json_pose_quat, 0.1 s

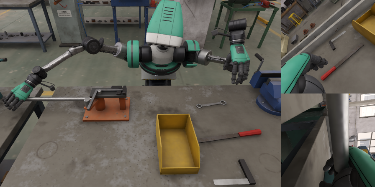R 572 -828 47, 26 -70 -67, 96 13 24, 21, tips 15 29 124, 21 65 125, 4 65 125, -12 66 122, -27 68 109. L 566 264 241, 1 0 -100, -100 0 -1, 96, tips 15 12 123, 21 -106 124, 4 -106 125, -13 -107 122, -28 -104 102. Camera 1270 -166 707, -77 1 -64, 1 100 0
{"right": {"position": [0.572, -0.828, 0.047], "rotation": [0.368, 0.638, 0.654, -0.173], "gripper": 0.021, "thumb": [0.015, 0.029, 0.124], "index": [0.021, 0.065, 0.125], "middle": [0.004, 0.065, 0.125], "ring": [-0.012, 0.066, 0.122], "little": [-0.027, 0.068, 0.109]}, "left": {"position": [0.566, 0.264, 0.241], "rotation": [0.002, -0.708, 0.706, -0.003], "gripper": 0.096, "thumb": [0.015, 0.012, 0.123], "index": [0.021, -0.106, 0.124], "middle": [0.004, -0.106, 0.125], "ring": [-0.013, -0.107, 0.122], "little": [-0.028, -0.104, 0.102]}}

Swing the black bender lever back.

{"right": {"position": [0.584, -0.823, 0.046], "rotation": [0.350, 0.651, 0.645, -0.193], "gripper": 0.006, "thumb": [0.016, 0.038, 0.123], "index": [0.021, 0.064, 0.125], "little": [-0.027, 0.067, 0.109]}, "left": {"position": [0.566, 0.264, 0.240], "rotation": [0.001, -0.708, 0.706, -0.002]}}
